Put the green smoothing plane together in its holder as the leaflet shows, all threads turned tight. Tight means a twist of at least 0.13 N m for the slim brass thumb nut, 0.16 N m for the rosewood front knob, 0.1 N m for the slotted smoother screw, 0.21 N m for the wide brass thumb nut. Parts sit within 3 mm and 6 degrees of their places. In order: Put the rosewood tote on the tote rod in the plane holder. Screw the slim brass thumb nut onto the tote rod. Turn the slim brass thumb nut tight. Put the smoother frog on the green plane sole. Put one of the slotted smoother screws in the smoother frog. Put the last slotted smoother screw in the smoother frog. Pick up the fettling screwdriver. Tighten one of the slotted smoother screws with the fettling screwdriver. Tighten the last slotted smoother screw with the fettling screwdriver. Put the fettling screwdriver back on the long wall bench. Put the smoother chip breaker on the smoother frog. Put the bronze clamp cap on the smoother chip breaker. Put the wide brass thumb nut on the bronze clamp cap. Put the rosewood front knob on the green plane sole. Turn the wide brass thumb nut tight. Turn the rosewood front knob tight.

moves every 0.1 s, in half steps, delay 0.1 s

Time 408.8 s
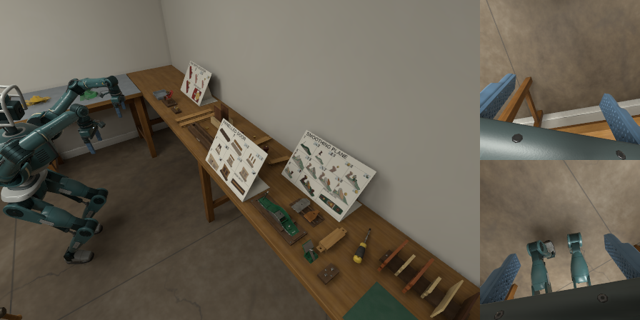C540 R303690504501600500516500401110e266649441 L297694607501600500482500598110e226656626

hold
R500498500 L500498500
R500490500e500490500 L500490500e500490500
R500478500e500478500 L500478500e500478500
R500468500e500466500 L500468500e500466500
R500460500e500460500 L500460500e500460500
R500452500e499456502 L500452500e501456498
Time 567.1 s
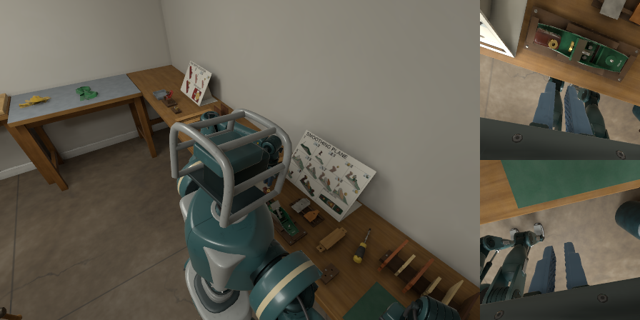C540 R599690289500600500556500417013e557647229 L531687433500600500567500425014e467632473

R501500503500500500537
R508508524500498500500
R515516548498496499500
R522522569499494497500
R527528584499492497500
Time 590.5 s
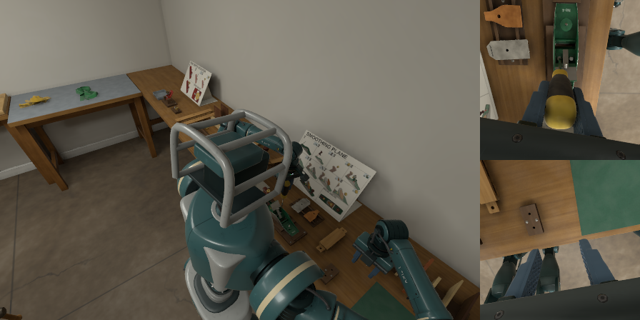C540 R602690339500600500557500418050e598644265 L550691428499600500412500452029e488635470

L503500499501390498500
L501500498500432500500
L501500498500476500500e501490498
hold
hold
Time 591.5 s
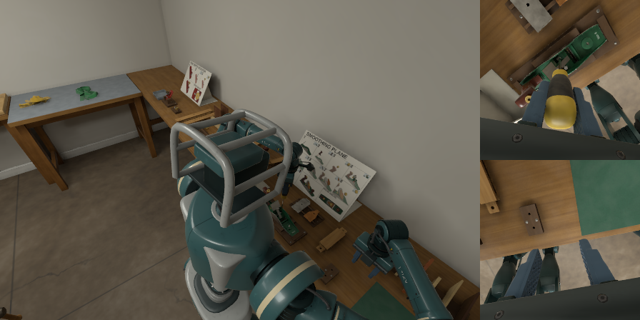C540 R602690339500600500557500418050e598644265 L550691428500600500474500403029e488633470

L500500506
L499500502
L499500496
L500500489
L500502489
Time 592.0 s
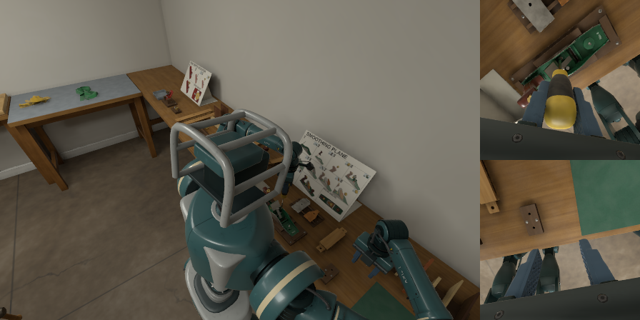C540 R602690339500600500557500418050e598644265 L550691429500600501474501403029e488633470

L499502497498504499500
L501504504496508501500
hold
hold
L500502500500502500500
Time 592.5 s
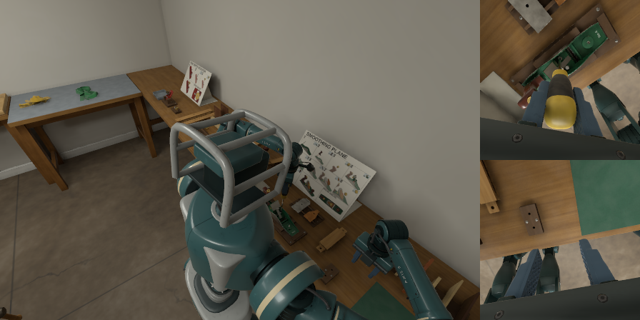C540 R602690339500600500557500418050e598644265 L550692428500600501471500404029e488634470

hold
hold
L500500500498524499500
L500500500500550500500
L500500500500558500500
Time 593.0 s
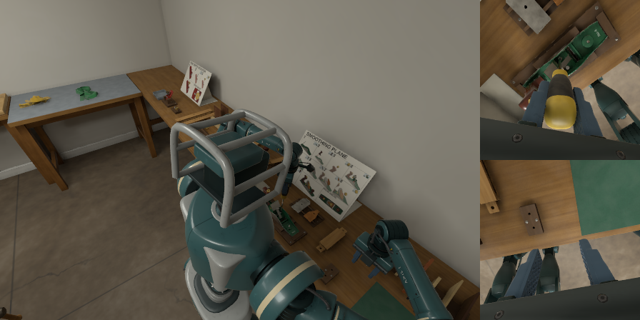C540 R602690339500600500557500418050e598644265 L550692428500600500463500407029e488634470

L502500501499562502500
L502500501499584502500
L500500500500606500500e500500500
L500500500498616499500
L502500501498618499500
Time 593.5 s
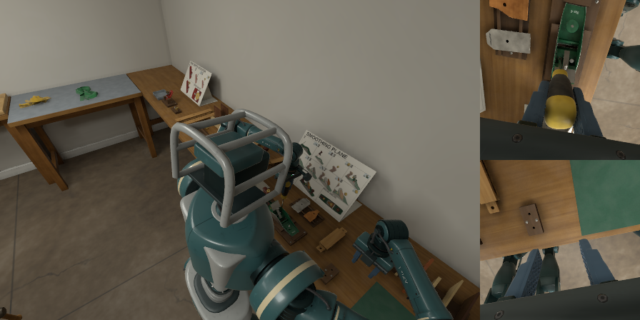C540 R602690339500600500557500418050e598644265 L550692428499600501410500456029e488635470

L502500501499618502500
L503500499500618500500
L501500498500618500500e500500500
L500500500498618499500
L502500501498618499500
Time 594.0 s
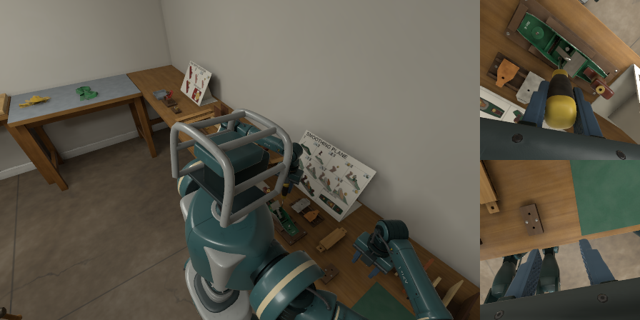C540 R602690339500600500557500418050e598644265 L550692428500600501421499562029e489637470

L503500499500618500500
L501500496500618500500
L501500498500612500500e497498501
L501496498498570499500
L500490500498516499500
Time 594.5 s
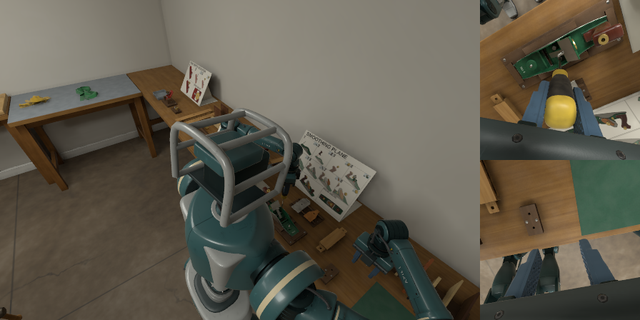C540 R602690339500600500557500418050e598644265 L550692428500600501519499598029e489638470

L500490500500454500500
L499496502500406500500
L499500502500386500500
L499500502501382498500e498490499
L497500501501382498500
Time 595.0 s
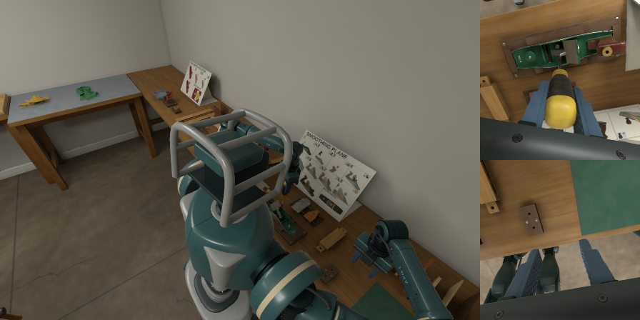C540 R602690339500600500557500418050e598644265 L550691428500600501472499596029e488637470

L498500499500382500500
L498500499500382500500
L498500499500382500500
L498500499500382500500e498488499
L498500499501382498500
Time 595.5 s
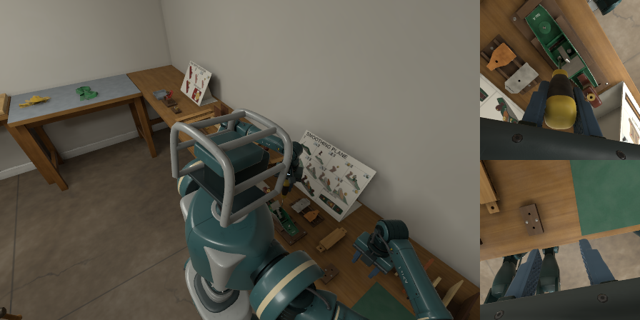C540 R602690339500600500557500418050e598644265 L550691428500600501401499516029e488636470

L499500497501382498500
L501500498500382500500
L501500498500380500500
L501500496501388498500e501488498
L501502498501426498500
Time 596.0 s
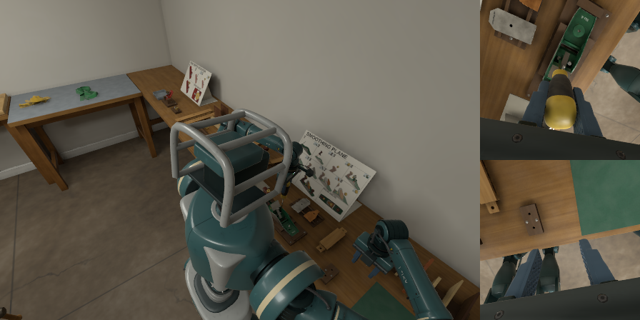C540 R602690339500600500557500418050e598644265 L550691428499600500443500418029e488634470

L500502500500468500500
L499502502500490500500
L501500504
L502500507
L502500507
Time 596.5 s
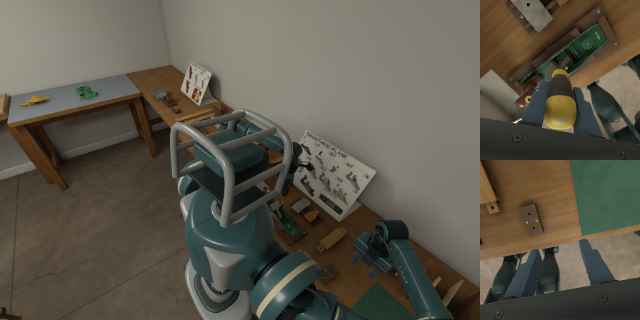C540 R602690339500600500557500418050e598644265 L550692428500600500474500403029e488633470

L499500502
L498500495
L499500491
L500502489
L501502496497504501500
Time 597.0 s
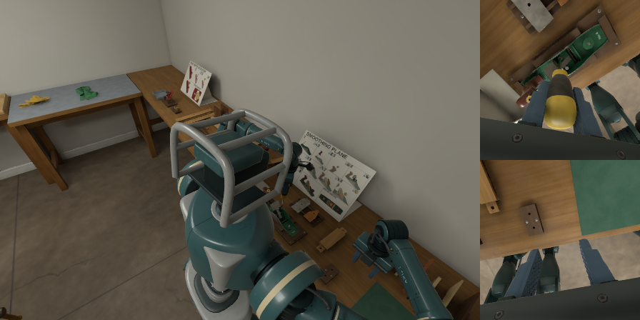C540 R602690339500600500557500418050e598644265 L550692428500600501474501403029e489633470

L501504504496508501500
L499504504496506501500
hold
L500502500500502500500
hold
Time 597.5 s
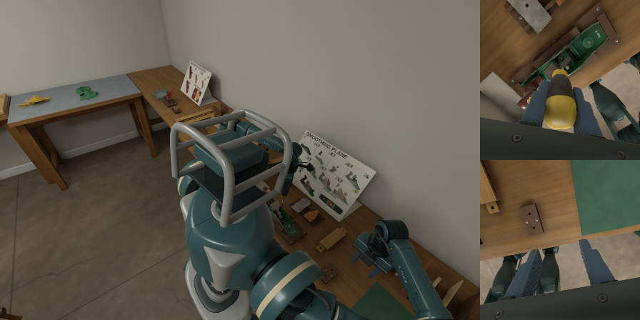C540 R602690339500600500557500418050e598644265 L550692428500600500471500404029e488633470

hold
L500500500500524500500
L500500500500550500500
L500500500500558500500
L502500501500562500500
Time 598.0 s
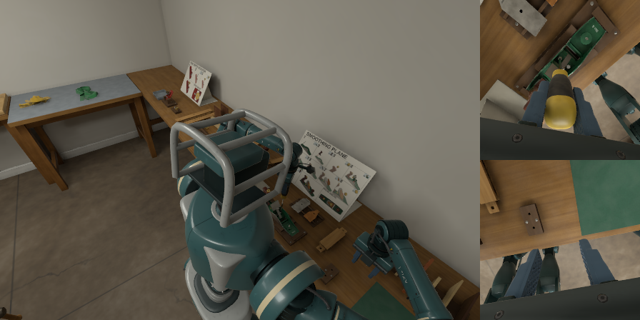C540 R602690339500600500557500418050e598644265 L550692428500600501453500412029e488634470

L502500501499584502500
L502500501499606502500
L500500500498616499500e495502502
L500500500498618499500
L503500499500618500500
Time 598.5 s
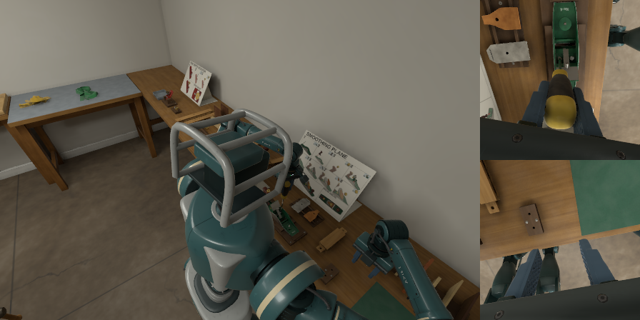C540 R602690339500600500557500418050e598644265 L550692429499600501403500477029e488635470

L503500499499618502500
L503500499497618501500e500502500
L500500500498618499500
L501500498498618499500
L501500498500618500500
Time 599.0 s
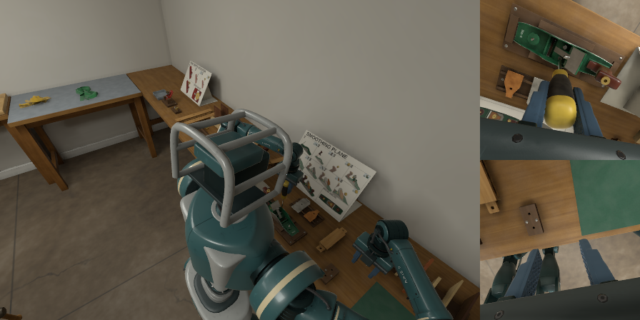C540 R602690339500600500557500418050e598644265 L550692429500600501437499578029e489636470

L501500498500620500500e500500500
L501500498498610499500
L501496498498568499500
L501490498498516499500
L500490500500454500500
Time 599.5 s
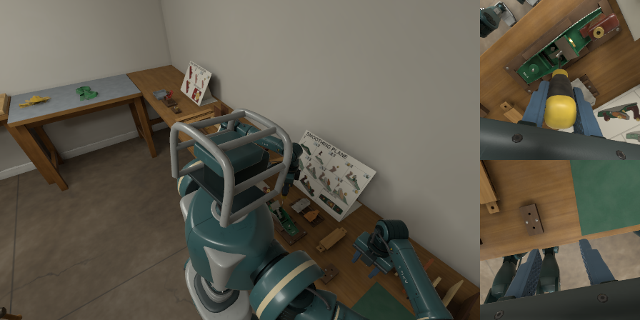C540 R602690339500600500557500418050e598644265 L551692428500600501528499596029e489637470

L499496502500406500500
L499500502500386500500e501490498
L499500502500382500500
L497500501500382500500
L497500501500382500500
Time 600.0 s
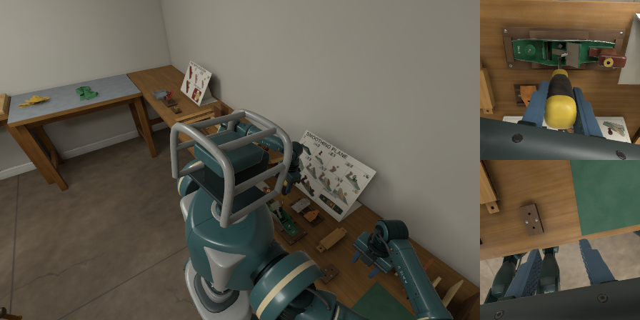C540 R602690339500600500557500418050e598644265 L551691429500600501451499587029e488636470

L498500499501382498500
L498500499501382498500e498490499
L498500499500382500500
L499500497500382500500
L499500497500382500500
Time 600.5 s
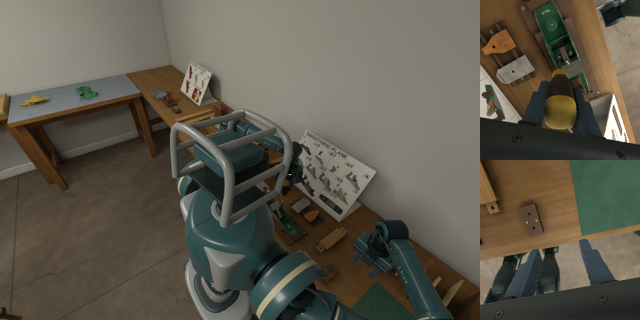C540 R602690339500600500557500418050e598644265 L550691428499600500402500483029e488634470

L501500498501382498500e501490498
L501500498501382498500
L501500496500390500500
L501502498500426500500
L500502500500466500500
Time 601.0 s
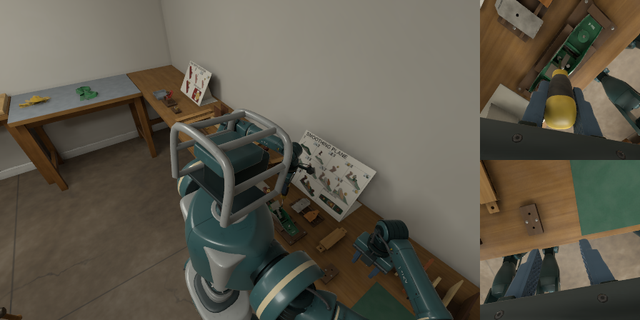C540 R602690339500600500557500418050e598644265 L550691428500600500460500408029e488633470

L499502502
L501500504500498500500
L501500509
hold
hold
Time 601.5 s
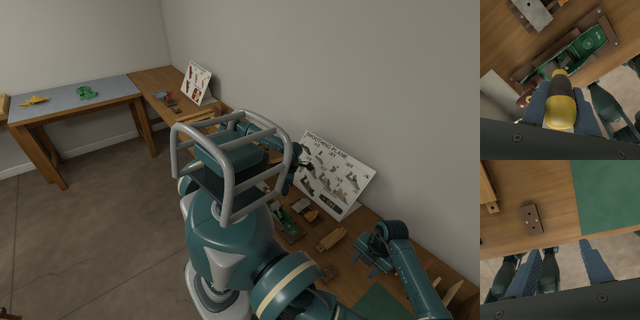C540 R602690339500600500557500418050e598644265 L550692429500600500474500403029e488633470

L499500496
L499500491
L499500491
L499502497500504500500
L501504503497508501500
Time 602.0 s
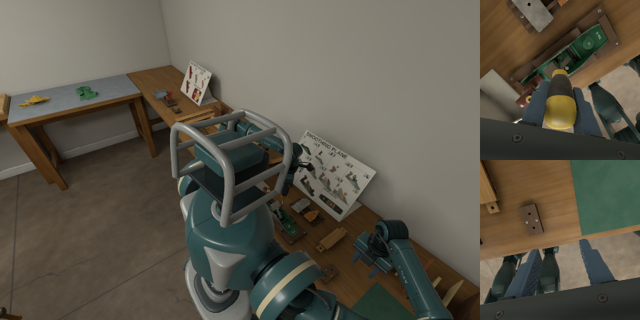C540 R602690339500600500557500418050e598644265 L550692428500600502474501403029e489633470

L501504504497506501500
hold
hold
hold
L500500500500526500500
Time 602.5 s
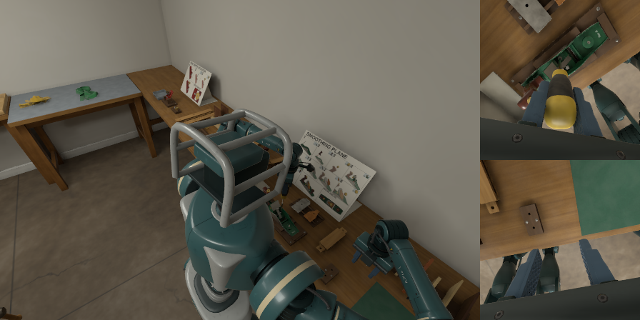C540 R602690339500600500557500418050e598644265 L550692428499600501470500404029e488633470

L500500500500550500500
L502500501500558500500e500498500
L502500501500564500500
L502500501500584500500
L502500501500606500500
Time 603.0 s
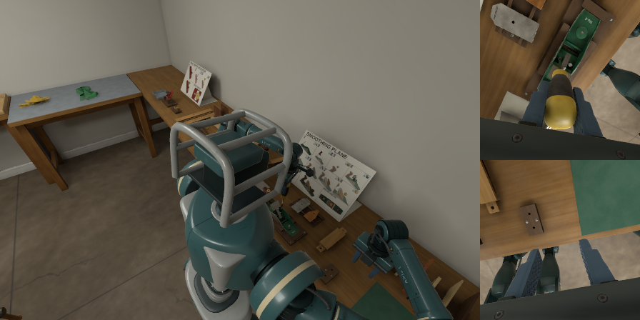C540 R602690339500600500557500418050e598644265 L550692428499600501434500425029e488634470

L502500501498616499500e497504501
L502500501498618499500
L502500501500618500500
L503500499500618500500
L501500498500618500500e500502500
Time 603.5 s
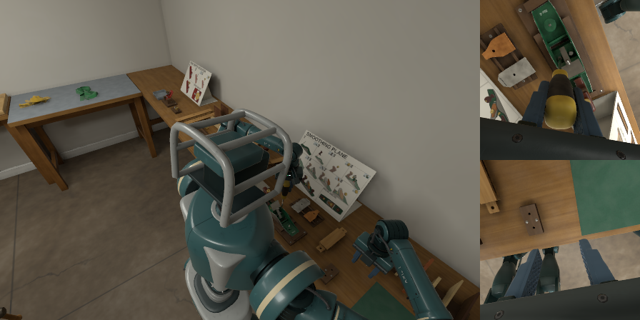C540 R602690339500600500557500418050e598644265 L550692429500600501402499522029e489635470

L501500498500618500500
L501500498500618500500
L502500501499618502500
L502500501499620502500e500502500
L501500498500610500500
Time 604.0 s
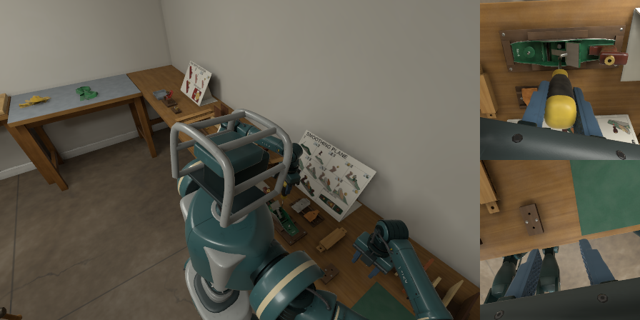C540 R602690339500600500557500418050e598644265 L551692428500600501477499597029e489637470

L499496497500568500500
L500490500500516500500
L499490502498454499500
L499496502498406499500e498488499
L499500502500386500500
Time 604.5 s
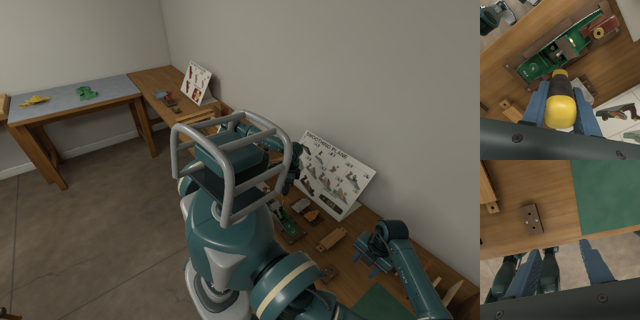C540 R602690339500600500557500418050e598645265 L551691428500600501514499599029e488637470

L500500500500382500500
L498502499500382500500
L497500501501382498500
L497500501501382498500e498492499
L498500499500382500500
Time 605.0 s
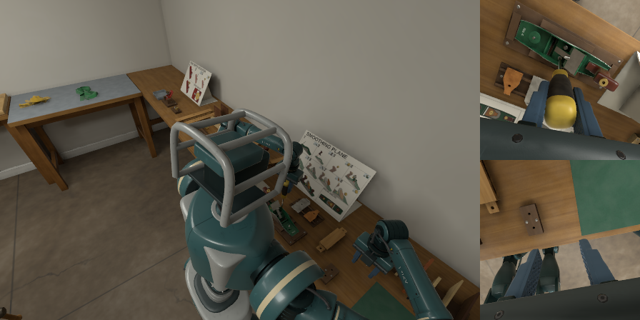C540 R602690339500600500557500418050e598644265 L550691429500600501418499557029e488635470

L499500497500382500500
L499500497500382500500
L499500497501382498500e498490499
L499500497501382498500
L501500498500382500500
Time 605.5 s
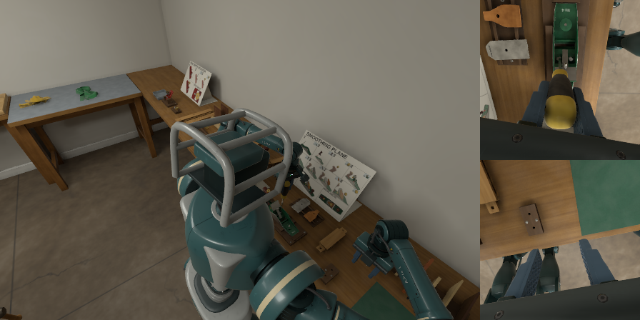C540 R602690339500600500557500418050e598644265 L550691428500600500413500451029e488634470

L501500498500388500500
L501502498500426500500
L500502500500468500500e501492498
L501502503500490500500
L501500504
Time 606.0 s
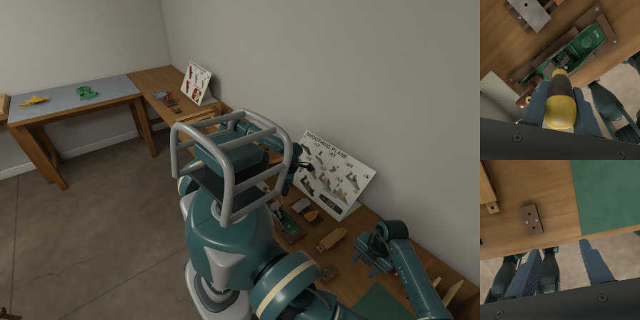C540 R602690339500600500557500418050e598644265 L550692428499600500473500404029e488632470

L502500507
L501500509
L499500502
L498500495
L499500491
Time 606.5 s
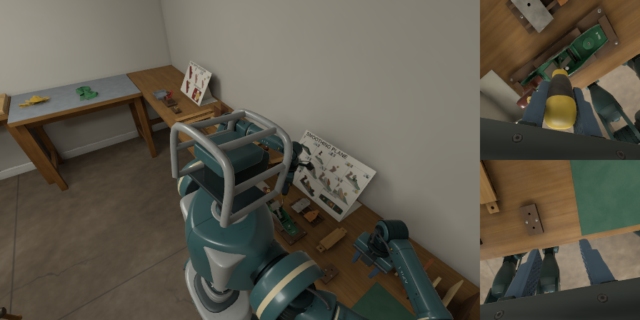C540 R602690339500600500557500418050e598644265 L550692429500600499474499403029e488632470

L499500491
L499502496498504499500
L501504503496508499500
L501504504496506501500
hold
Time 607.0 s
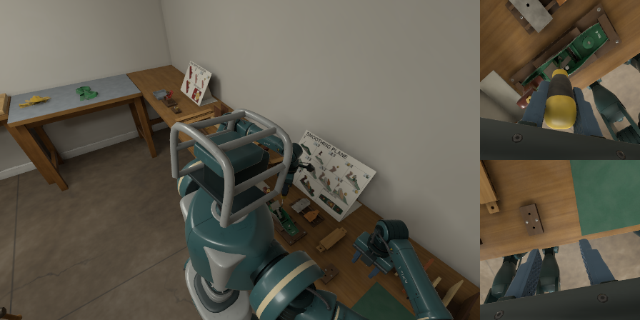C540 R602690339500600500557500418050e598644265 L550692428500600501471501404029e488632470

hold
hold
L500500500500526500500
L500500500500550500500
L500500500500558500500
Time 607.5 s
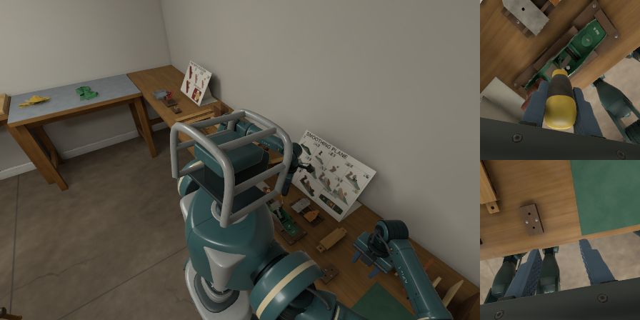C540 R602690339500600500557500418050e598644265 L550692428500600500458500409029e488633470

L500500500499562502500
L502500501499584502500
L502500501499606502500e502504501
L500500500500616500500
L500500500500618500500
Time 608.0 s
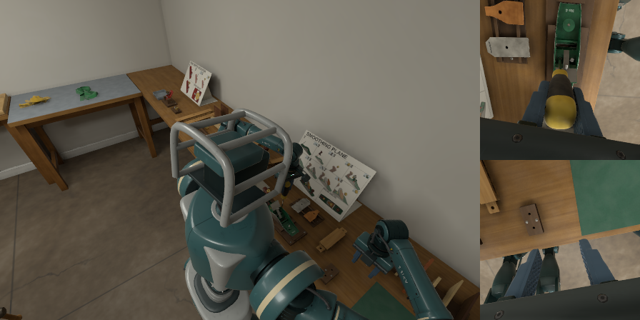C540 R602690339500600500557500418050e598644265 L550692429500600501403500477029e488635470

L502500501500618500500e500502500
L502500501499618502500
L503500499500618500500
L501500498500618500500
L501500498500618500500e500500500
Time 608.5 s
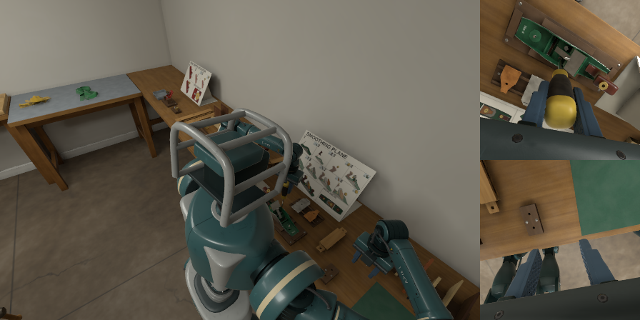C540 R602690339500600500557500418050e598644265 L550692428500600501437499578029e489636470

L500500500500618500500
L500500500500618500500
L500500500500610500500
L503496499500570500500
L503490499500516500500
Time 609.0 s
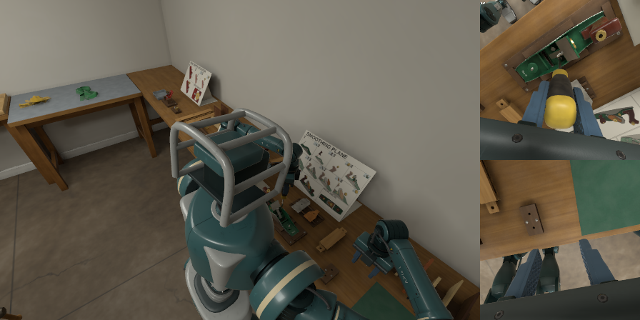C540 R602690339500600500557500418050e598644265 L550692428500600501525499597029e489637470

L500490500501454498500e498488499
L499496502501406498500e496488501
L499500502498386499500
L499500502498382499500
L497500501500382500500
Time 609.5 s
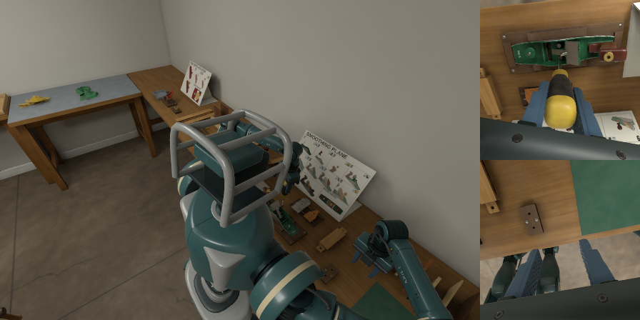C540 R602690339500600500557500418050e598644265 L551691428500600501461500592029e488636470

L497500501500382500500e501490498
L498500499500382500500
L498500499500382500500
L499500497501382498500
L499500497501382498500e498490499
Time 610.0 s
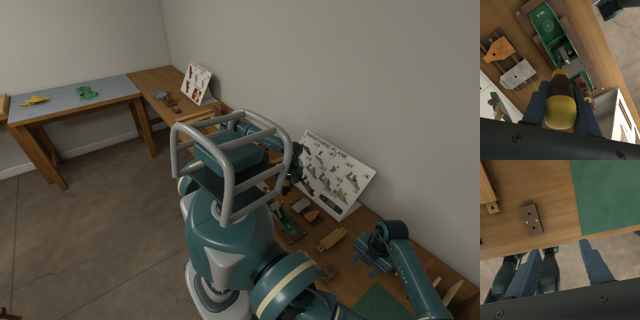C540 R602690339500600500557500418050e598644265 L550691429499600501400499505029e488634470

L499500497500382500500
L499500497500382500500
L501500498501382498500
L501500498501388498500e501490498
L501502498500426500500
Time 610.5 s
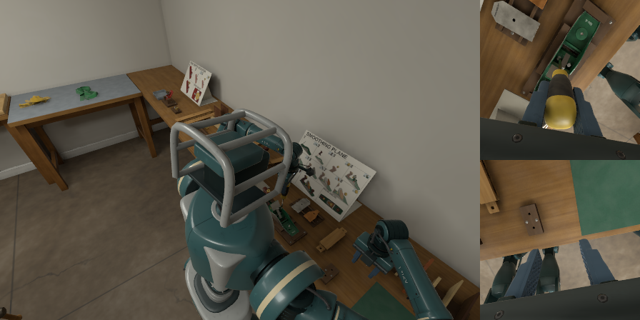C540 R602690339500600500557500418050e598644265 L550692428500600500451500413029e488633470

L500502500500468500500
L501502503500490500500
L500500506
L500500506
L500500506
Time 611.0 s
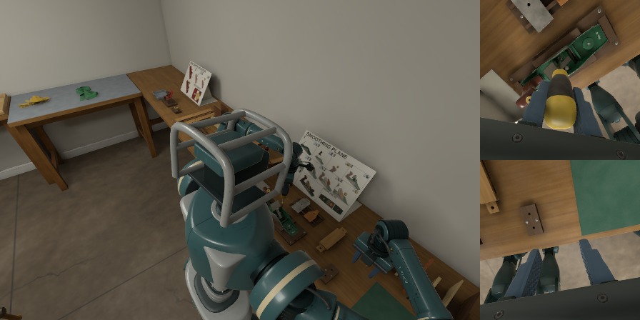C540 R602690339500600500557500418050e598644265 L550692429500600500474500403029e488632470

L500500500
L499500496
L499500491
L499502491
L501502498498504499500
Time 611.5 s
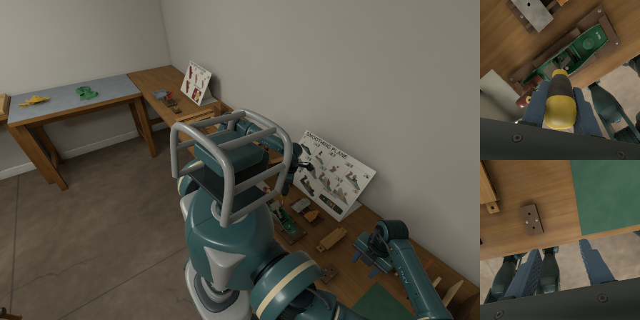C540 R602690339500600500557500418050e598644265 L550692428500600501474501403029e488632470

L501504503497508501500
L501504504497506501500
L499504502
hold
hold
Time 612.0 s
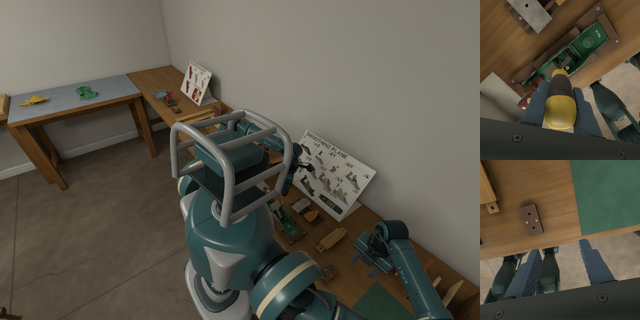C540 R602690339500600500557500418050e598644265 L550692428499600500470500404029e488632470

L500500500500526500500
L500500500500550500500
L500500500500558500500
L502500501498562499500
L502500501497584501500e500500500
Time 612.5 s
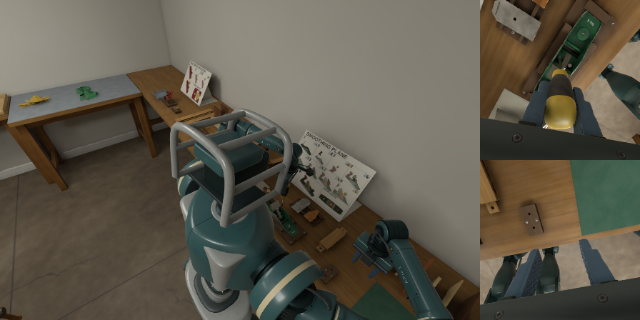C540 R602690339500600500557500418050e598644265 L550692428500600501439500421029e488633470

L502500501500606500500
L501500498500616500500
L502500501500618500500
L502500501498618499500e500504500
L502500501498618499500
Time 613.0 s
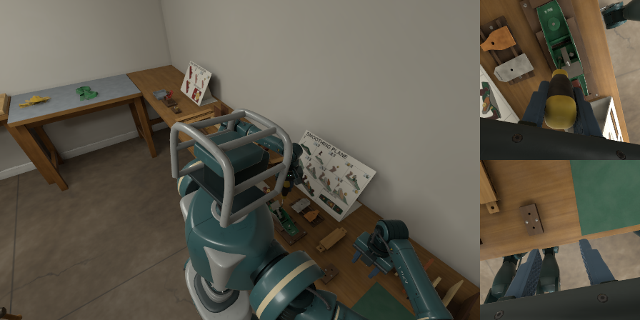C540 R602690339500600500557500418050e598644265 L550693429500600501402499522029e488635470

L501500498500618500500
L501500498500618500500
L501500498500620500500e500502500
L501500498499620502500
L501500498499618502500
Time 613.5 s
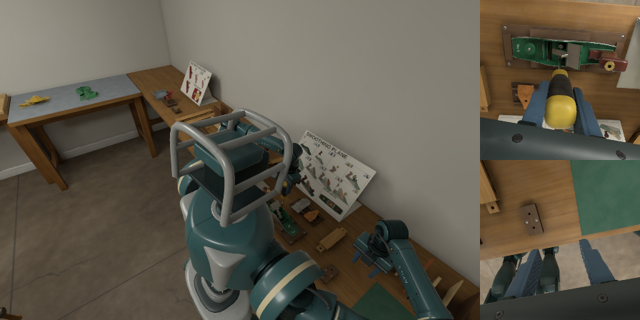C540 R602690339500600500557500418050e598644265 L550693428500600501467499594029e488636470

L501500498497610501500
L500496500498568499500
L500490500498516499500
L500490500500454500500e501486498
L500496500500406500500e501486498
